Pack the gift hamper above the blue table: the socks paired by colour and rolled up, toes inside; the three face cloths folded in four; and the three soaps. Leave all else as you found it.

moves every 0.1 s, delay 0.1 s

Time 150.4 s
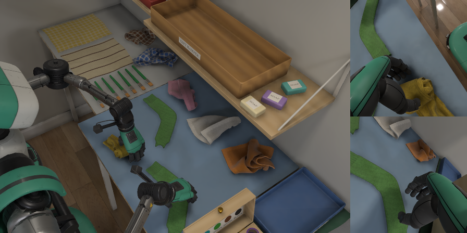C549 R506751377500600500575500566043t515518624i521575625m504576625r487576622l473578609e453692283 L457763436475592531442460571056t515489624i521417626m504418625r488417622l472415610e390713489

L498500501503500501500t500495500m500501500r500506500l500506500
L498500502503500502500t500497500m500502500r500502500l500500499
L499500502503500502500t500495500i500505500m500505500r500504500l500503499
L499501502503500502500t500501500i500501500m500501500l500503500
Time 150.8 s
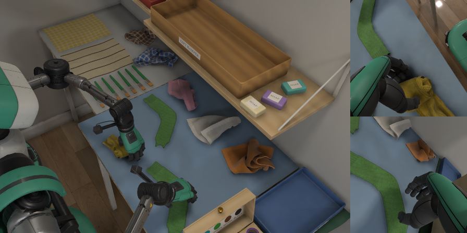C549 R506751377500600500575500566043t515518624i521575625m504576625r487576622l473578609e453692283 L456763437473590534443456570049t515485624i521420626m504421625r488421622l472418609e391712489

L498501501503500503500t500496500i500502500m500501500r500505500l500506500
L498500501504500503500t500492500i500504500m500501500r500504500l500505500
L498501502505500503500
L499501502505500504500t500494499i500504499m500503499r500503500l500503500
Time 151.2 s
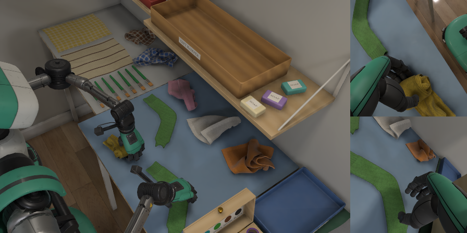C549 R506751377500600500575500566043t515518624i521575625m504576625r487576622l473578609e453692283 L455764438469587539445450567039t515478624i521425626m504423625r488426622l472425609e393711487

L499501502505500504500t500495499i500504499m500504500r500504500l500504500
L499501502505500504500t500496499
L498500502506500505500t500497500m500503500r500503500
L498501501507500506500t500497500i500502500l500502500
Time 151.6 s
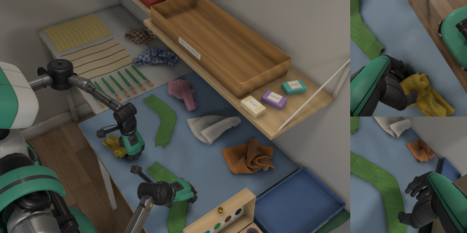C549 R506751377500600500575500566043t515518624i521575625m504576625r487576622l473578609e453692283 L455764439463581545449442563031t515474623i521429625m504427625r488430622l472428609e396710485

L499502502507500506500i500502500m500502500r500502500
L499502502505500504500t500497499i500503500m500501500r500502500l500502500
Lm500501501r500503500l500502500
Lt500497500i500502500l500502500
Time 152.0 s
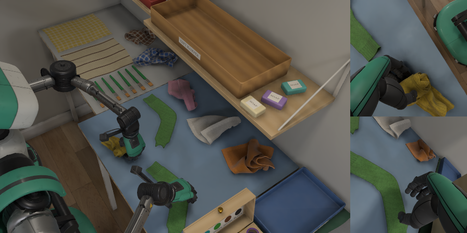C549 R506751377500600500575500566043t515518624i521575625m504576625r487576622l473578609e453692283 L455764439459576550452435559025t516471623i521431625m504431624r488433622l472431609e399709482

hold
L499501501t500498500i500502500m501500500r500501500l500502500
Lt500497500i500502500m500501500r500502500l501503500
Li500502500
Li500502500r500502500l500502500
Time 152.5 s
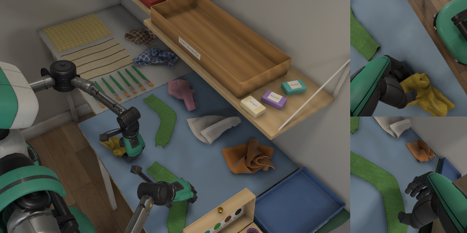C549 R506751377500600500575500566043t515518624i521575625m504576625r487576622l473578609e453692283 L454764439459576551452435559021t516469623i521433625m504433624r488435622l472434609e399709482

Lt500497499i500503499m500501500r500502500l500502500
Lm500502500
Li500502500
hold
Lt500498500r500501500
Lt500497500i500502500l500501500
Lm500501500r500501500
Li500502499r500501500l500501500
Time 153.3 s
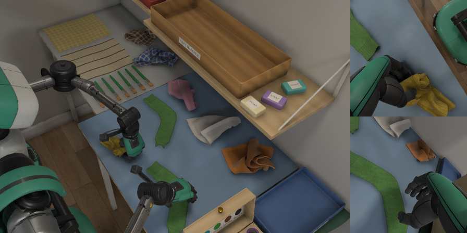C549 R506751377500600500575500566043t515518624i521575625m504576625r487576622l473578609e453692283 L454764439459576551452435559016t516467623i521436625m504435625r488439622l473437609e399709482

Lt500497499i500503499m500502500r500502500l500501500
L500500500500500499500l500501500
L499498500498500498500
L499497501495499496500t500497499
L498495502491498493500
L497494502489498490500
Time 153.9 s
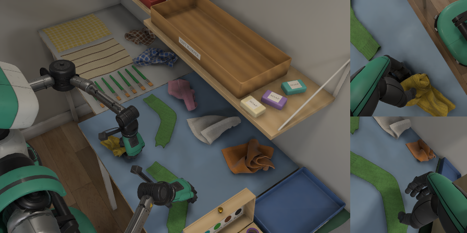C549 R506751377500600500575500566043t515518624i521575625m504576625r487576622l473578609e453692283 L454763439462580547449440561015t516466623i521437625m504436625r488440622l473438609e395710486

L497494502488498490500
L497495503488498490500
L497495503487498490500e473505518
L497495503487498490500
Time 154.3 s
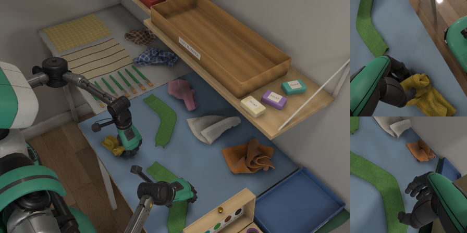C549 R506751377500600500575500566043t515518624i521575625m504576625r487576622l473578609e453692283 L454762440472590533440457568014t516466623i521437625m504436625r488440622l473438609e387712491

L497496503488498489500
L496497503488497489500
L496497503488498489500
L496497503488498489500
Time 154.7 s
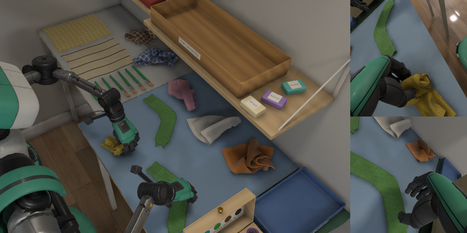C549 R506751377500600500575500566043t515518624i521575625m504576625r487576622l473578609e453692283 L453760441489598513432483571014t516466623i521437625m504436625r488440622l473438609e372716499

L496498503488498489500
L496499503488498489500
L496499503488498489500
L496499503488498489500
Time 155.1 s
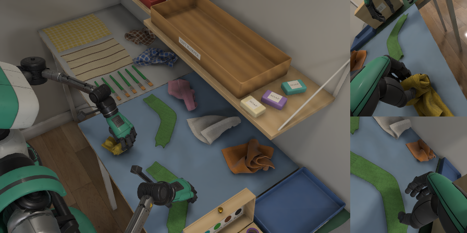C549 R506751377500600500575500566043t515518624i521575625m504576625r487576622l473578609e453692283 L452760441505600496429506570014t516466623i521437625m504436625r488440622l473438609e359720501

L496499503488498489500
L496499503489498489500
L496500503489498489500
L496501503489498489500
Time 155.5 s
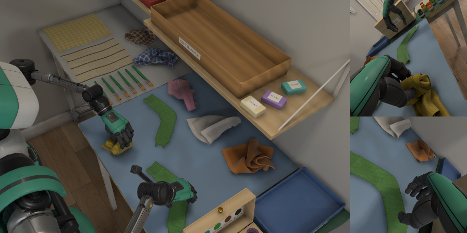C549 R506751377500600500575500566043t515518624i521575625m504576625r487576622l473578609e453692283 L451759442522596481430529566014t516466623i521437625m504436625r488440622l473438609e347723501

L496502503489498488500
L496503502489498488500
L496503503489498488500
L496504503489498488500
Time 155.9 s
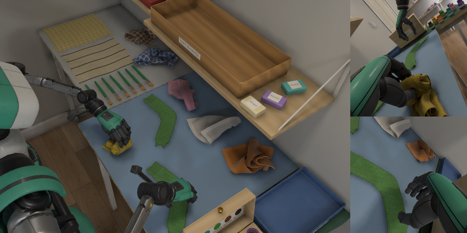C549 R506751377500600500575500566043t515518624i521575625m504576625r487576622l473578609e453692283 L450760443539586467436551557014t516466623i521437625m504436625r488440622l473438609e337727499

L496504503489498488500
L497505503490498489500
L498504502492498490500
L498503501494498493500e491515487
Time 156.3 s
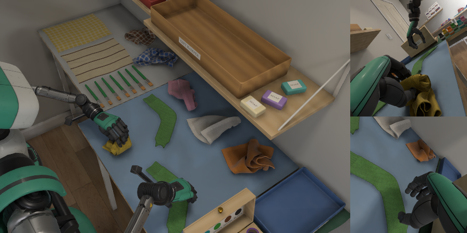C549 R506751377500600500575500566043t515518624i521575625m504576625r487576622l473578609e453692283 L449761444553573457444569546014t515465623i521437625m504436625r488440622l473438609e329736492

L499502501497499496500
hold
hold
hold
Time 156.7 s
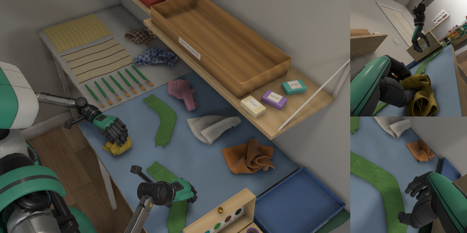C549 R506751377500600500575500566043t515518624i521575625m504576625r487576622l473578609e453692283 L449761444557568454447573543014t515465623i521437625m504436625r488440622l473438609e328738490

hold
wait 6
L500497500504500505500t500498500
L499496500507500510500t500502501i500499500m500499500r500497500l500497500
L499495501509500511500t500506501i500497500m500498500r500494500l500494500
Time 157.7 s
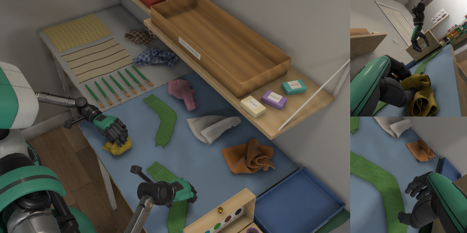C549 R505751377500600500575500566043t515518624i521575625m504576625r487576622l473578609e453692283 L449761444554572457444569546014t515466623i521437625m504436625r488440622l473438609e330732494

L498497502508500511500t500507501i500496501m500497500r500493500l500493500
L498498502508500510500t500509501i500495501m500496501r500493500l500493500
L497499502507500509500t500505500i500497500m500498500r500496500l500496500
L497499502506500508500t500505500i500496500m500496500r500495500l500495500
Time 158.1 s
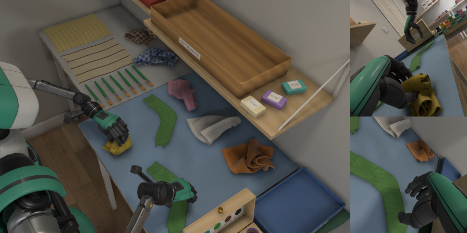C549 R506751377500600500575500566043t515518624i521575625m504576625r487576622l473578609e453692283 L448761445543583465435555552026t515473624i521432625m504433625r488433622l473430609e333725499

L497499501506500507500t500501500i500499500m500498500r500498500l500498500
L498499501505500506500t500504500i500496500m500495500r500495500l500496500
L498499502504500505500t500502500i500498500m500497500r500498500l500498500e505492504
L498499501504501505500t500504500i500496500m500496500r500496500l500496500
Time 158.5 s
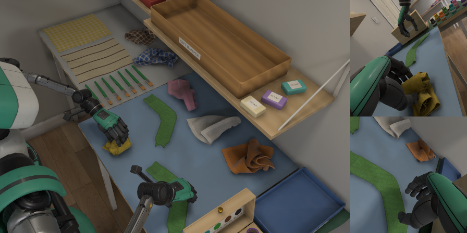C549 R506751377500600500575500566043t515518624i521575625m504576625r487576622l473578609e453692283 L446761446534590473430544556034t515477624i521429625m504429625r488428622l473426609e336720501

L499498501506501507500m500498500r500498500l500498500
L500497499508500509500
L501496498509500511500
L502496498510500512500
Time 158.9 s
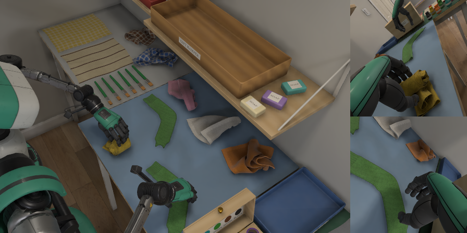C549 R506751377500600500575500566043t515518624i521575625m504576625r487576622l473578609e453692283 L446760446525595480426532560041t515481624i521425625m504425625r488425622l473423609e339718503

L502496499510500512500t500499500i500501500m500501500r500501499
L502496499510500512500
L503496498510500512500t500498500i500502500m500502500r500501500l500501500
L503495498511500512500t500495500r500505500l500506500
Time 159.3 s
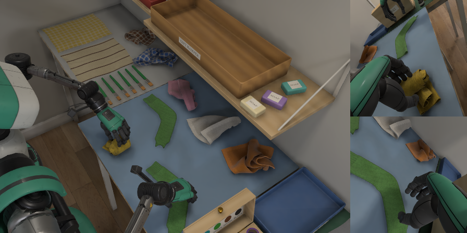C549 R506751377500600500575500566043t515518624i521575625m504576625r487576622l473578609e453692283 L446759446507600494423510562040t515481624i521426625m504426625r488426621l473423609e350716503

L503496497511500512500t500499500r500501500l500502500
L503496498510500512500e533489495
L503497497509500512500
L502498498506500507500
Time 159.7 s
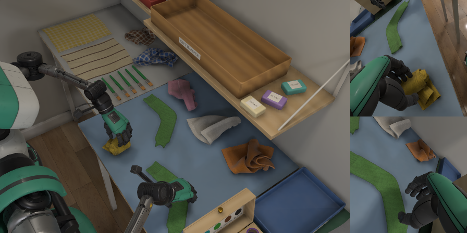C549 R506751377500600500575500566043t515518624i521575625m504576625r487576622l473578609e453692283 L446757446487599510423484562037t515479624i521427625m504427625r488427621l472426609e366712501

hold
L500499501501500500500
hold
hold
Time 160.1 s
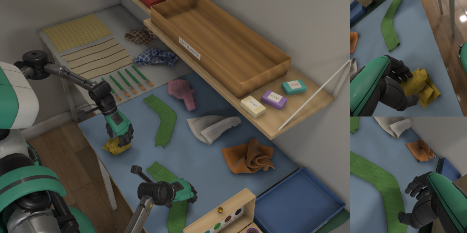C549 R506751377500600500575500566043t515518624i521575625m504576625r487576622l473578609e453692283 L447757446483597514424478561037t515479624i521427625m504427625r488427621l472425609e368711501

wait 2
L500500499500500501500t500498500i500501500r500504500l500504500
L502500498501500503500t500494499i500503499m500502499r500506500l500505500
L503500497502500503500t500497500i500504500m500504500r500503500l500502500
L503500497503500503500t500497500i500502500m500501500r500503500l500503500
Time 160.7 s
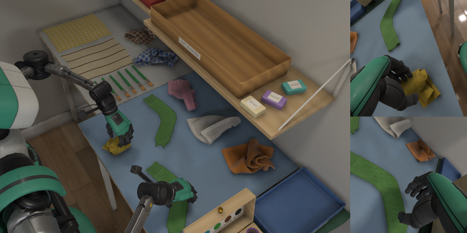C549 R506751377500600500575500566043t515518624i521575625m504576625r487576622l473578609e453692283 L447757445480597515425475561032t515476624i521429625m504428625r488431621l472429609e371711500

L502500498503500503500t500500501m500501500l500502500
L502500498503500503500t500497500i500504500m500505500r500504500l500504500
L502500498t500496500m500504500
L502500498t500495500i500504500m500504500r500504500l500504500
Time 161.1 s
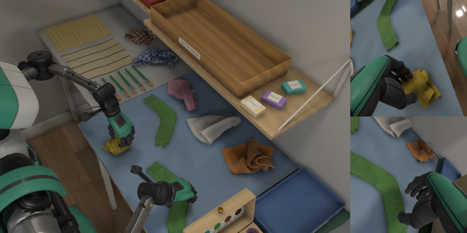C549 R506751377500600500575500566043t515518624i521575625m504576625r487576622l473578609e453692283 L448757444476595519426470560026t515474624i521432625m504432625r488434621l472432609e375711499

L502501499499500499500t500496500i500504500m500505500
L501501499497500497500t500497499i500501500m500501500r500503500l500503500
L499500500494500493500t500493498i499504499m500502499r500504500l500504500
L498500501491500490500
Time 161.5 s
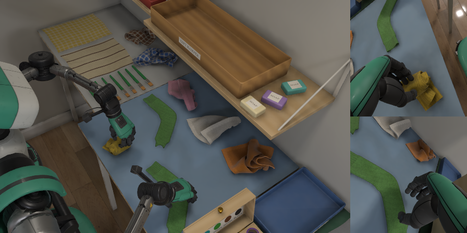C549 R506751377500600500575500566043t515518624i521575625m504576625r487576622l473578609e453692283 L449757444478596517425472560018t515469624i521436625m504436625r488438621l472436609e374711499

L497501502490500488500m500502500
L497501502490500488500
L497501502490500488500
L498501501490500488500t500498500i500501500r500501500l500501500
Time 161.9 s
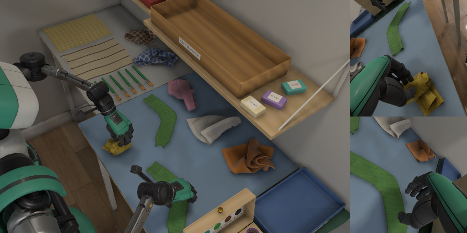C549 R506751377500600500575500566043t515518624i521575625m504576625r487576622l473578609e453692283 L449758444496600503422495563011t515464623i520439624m504438625r488441621l472439609e359716502

L498500501490500488500
L498500501490500488500i500502500m500501500
L498500501490500489500r500501500l500501500
L498500500490500489500m500501500
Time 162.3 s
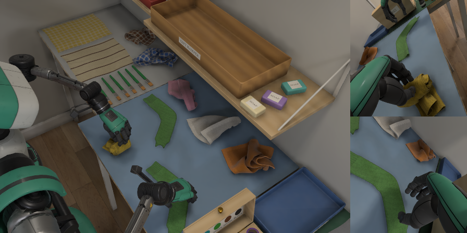C549 R506751377500600500575500566043t515518624i521575625m504576625r487576622l473578609e453692283 L449758444512599491423515562009t515463623i520439625m504438625r488442621l472440609e351718503

L498499501490500488500t500501500i501500500r500499500l500499500
L499500501491500489500t500505501i501497500m500498500r500495500l500495500
L500500500494500493500t500508502i500495501m500496501r500492500l500492500
L501499499498500498500t500507501m500497500r500494500l500494500
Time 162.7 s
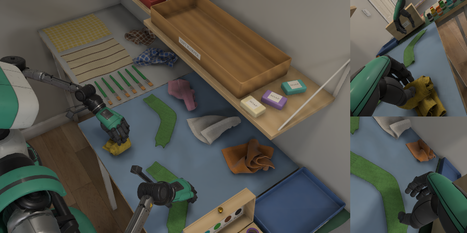C549 R506751377500600500575500566043t515518624i521575625m504576625r487576622l473578609e453692283 L449758444529593476428537558013t515465623i521438625m504437625r488439621l472437609e341720502

L502499498503501504500t500506500i500496500m500497500r500495500l500495500e511496502
L504500497507502509500t500503500i500499500m500499500r500498500l500498500
L505501496510501511500t500505500i500496500m500496500r500496500l500496500
L504501496510501512500t500503500i500497500m500497500r500498500l500498500
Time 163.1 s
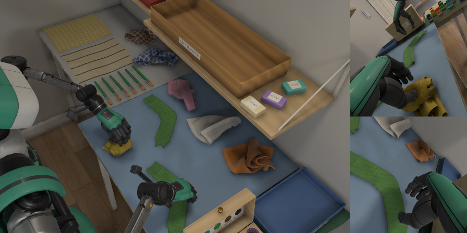C549 R505751377500600500575500566043t515518624i521575625m504576625r487576622l473578609e453692283 L449758443524595479427532561023t515472624i521434625m504434625r488433621l472431609e345719502

L503501497510501511500t500505500i500495500m500495500r500496500l500496500
L504501497509501510500t500503500i500498500m500498500
L504501497508501508500t500505500i500496500m500496500r500495500l500495500
L503502497507501508500t500503500r500497500l500497500
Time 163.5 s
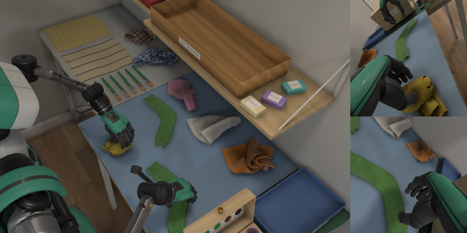C549 R506751377500600500575500566043t515518624i521575625m504576625r487576622l473578609e453692283 L451758442506600494424509565032t515477624i521430625m504430625r488429621l472427609e358717502

L503502497506501507500t500505500i500495500m500495500r500496500l500496500
L503502497507501507500t500503500i500498500m500498500r500498500
L503503497508501508500t500504500i500497500m500497500r500497500l500497500
L502503497510501510500i500498500m500498500r500497500l500497500
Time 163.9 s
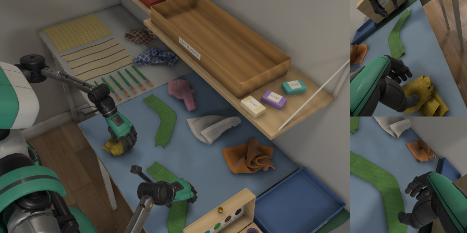C549 R506751377500600500575500566043t515518624i521575625m504576625r487576622l473578609e453692283 L452760441495600504425494566041t515481624i521425625m504425625r488425621l472422609e367716500

L503504497511501511500t500504500i500496500m500496500r500496500l500497500
L503504498511500511500t500502500e529489490
L503505498510500511500t500504500i500496500m500496500r500497500l500497500
L502505498509500511500t500502500i500498500m500498500
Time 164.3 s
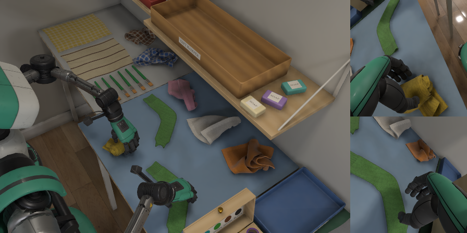C549 R506751377500600500575500566043t515518624i521575625m504576625r487576622l473578609e453692283 L452761441479596518428472564049t515485624i521421625m504421625r488421621l472419609e379712496

L501506498510500511500t500503500i500498500m500498500r500497500l500497500
L502504499510500510500r500498500
L501502499506500506500i500499500
hold
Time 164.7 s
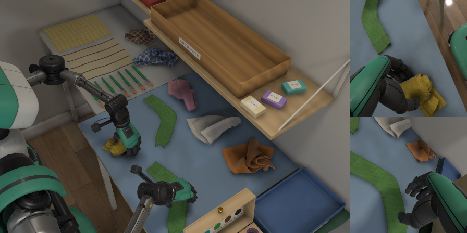C549 R506751377500600500575500566043t515518624i521575625m504576625r487576622l473578609e453692283 L452763440465588531434453559054t515488624i521419625m504419625r487418621l472416609e388710491

L499500500
hold
hold
hold
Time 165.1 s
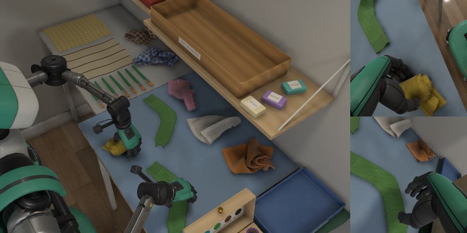C549 R506751377500600500575500566043t515518624i521575625m504576625r487576622l473578609e453692283 L452763440465588531434453559054t515488624i521419625m504419625r487418621l472416609e388710491

L499500501501500501500t501497500i500501500m500501500r500505500l501505500
L499500502502500501500t501493500i500503500m500502500r500507500l501507500
L498500502503500502500t500499500i500501500m501500500r500504500l500503500
L498500502503500503500t500496500i500503500m500502500r500503500l500503500
L498500502503500504500t500494500i500504500m500503500r500503500l500503500
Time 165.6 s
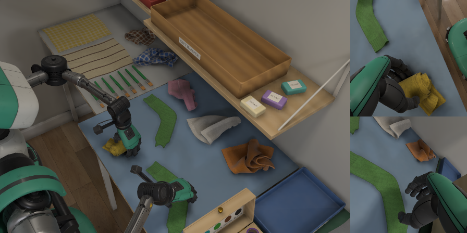C549 R506751377500600500575500566043t515518624i521575625m504576625r487576622l473578609e453692283 L452763441462586534436450557049t515484624i521421625m504420625r487423621l473421609e389710491

L498501502504500504500
L499501501504500504500t500494500i500504500m500503500r500503500l500503500
L499500501505500505500t500495499i500504499m500503499r500504500l500503500
L498500502505500506500t500495499i500504499m500504499r500504500l500504500
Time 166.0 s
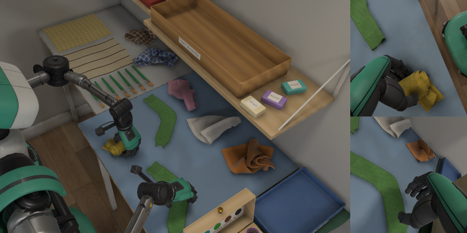C549 R506751377500600500575500566043t515518624i521575625m504576625r487576622l473578609e453692283 L451763442457582538439443555038t515478624i521425625m504424625r488427621l473425609e392709489

L498501502506500506500t500496499i500503500r500503500
L498501502506500507500i500502500m500502500r500502500l500502500
L498502501506500507500t500498500i500502500m500501501r500502500l500502500
L499502501505500505500t500498500i500502500m500501501l500502500
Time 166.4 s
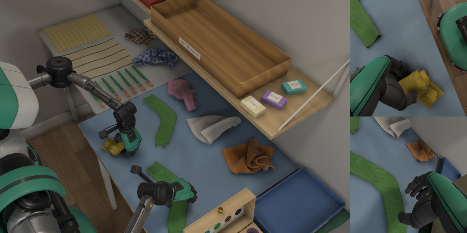C549 R506751377500600500575500566043t515518624i521575625m504576625r487576622l473578609e453692283 L450763443450574544445433550030t515474623i521429625m504429624r488431621l473429609e396708485

Lt500497500i500502500m500500501r500502500l500502500
Lt500497500i500503500m500500501r500502500l500502500
Lt500497500r500502500l500502500
Lt500497500i500503500m500501500r500502500l500503500
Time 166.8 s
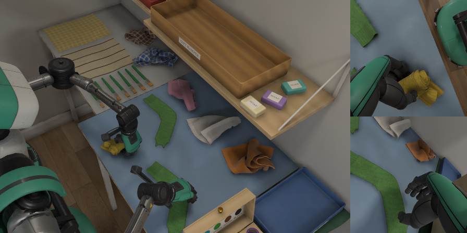C549 R506751377500600500575500566043t515518624i521575625m504576625r487576622l473578609e453692283 L450763443448571547447430547025t516471623i521431625m504431625r488433621l473431609e397708484

Li500503500r500503500
L499501501t500497500m500501500l500502500
Lt500497499i500503499m500501500r500502500l500502500
Lt500497499m500501500r500502500l500502500
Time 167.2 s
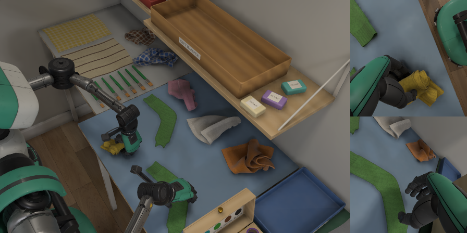C549 R506751377500600500575500566043t515518624i521575625m504576625r487576622l473578609e453692283 L450763443448571547447430547020t516469623i521434625m504434624r488436621l472434609e397708484

Ll500502500
Li500502500
Lt500498500
hold
Lt500497500m500501501
Li500502500r500501500l500501500
hold
Lt500496499i500503500m500502500r500502500l500502500
L500500500499500499500r500502500
L499499500497500497500t500496499i500503499
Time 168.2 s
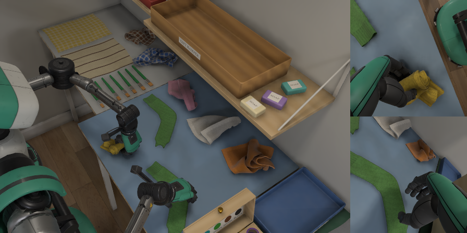C549 R506751377500600500575500566043t515518624i521575625m504576625r487576622l473578609e453692283 L450764443448571547447430547017t516467624i521436625m504435625r488439622l472438609e397708484

L498498501495500495500t500496499i500503499m500502499l500501500
L497496502492500492500i500503499r500501500
L496495502490499489500e477500519
L496495502489499488500m500501500
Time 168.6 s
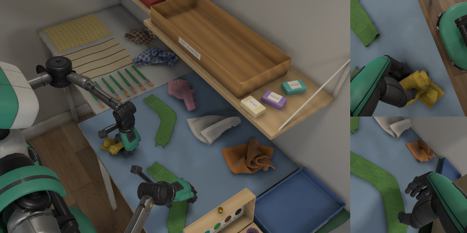C549 R506751377500600500575500566043t515518624i521575625m504576625r487576622l473578609e453692283 L449763443455580540441440553015t516467623i521437625m504436625r488440622l472439609e390708490

L496495503489499487500
L496496503489499488500
L496496503488499488500
L496497503488499488500
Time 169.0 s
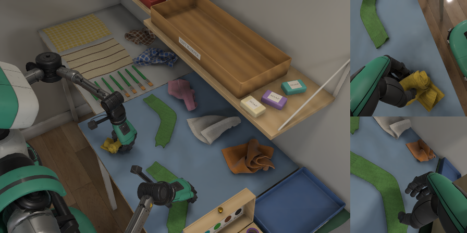C549 R506751377500600500575500566043t515518624i521575625m504576625r487576622l473578609e453692283 L448761444470592526430460560015t516467623i521437625m504436625r488441622l472439609e378711497

L495498503489499487500
L495498503489499487500
L495497503489499487500
L495498503489499488500
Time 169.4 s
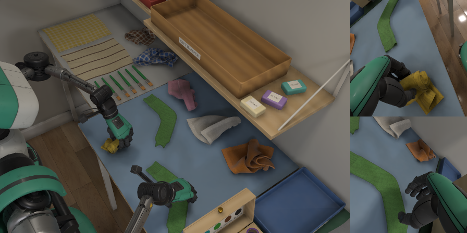C549 R506751377500600500575500566043t515518624i521575625m504576625r487576622l473578609e453692283 L447761445486598512425481563015t516466623i521437625m504436625r488441622l472439609e367713501

L495498503489499488500
L495499503488499488500
L494499503488499487500
L495500504489499487500
